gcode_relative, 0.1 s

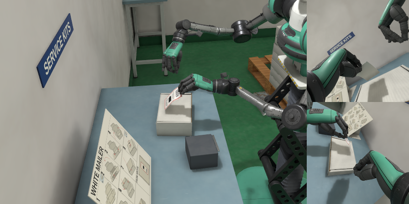R 543 -151 1035, -1 13 -99, 60 79 10, 0, tips 14 39 124, 21 48 125, 4 49 125, -12 51 122, -28 90 109. L 526 21 1032, 83 -8 -55, -54 5 -84, 0, tips 16 -42 124, 21 -53 125, 4 -52 125, -12 -48 121, -27 -50 110. Base. Camera 594 1316 1830, 4 -83 -55, -100 0 -7

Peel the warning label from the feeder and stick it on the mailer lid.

T2 G91 G1 X2.0 Y-8.0 Z-7.0 A0.0 B0.0 C-0.5 S0.0
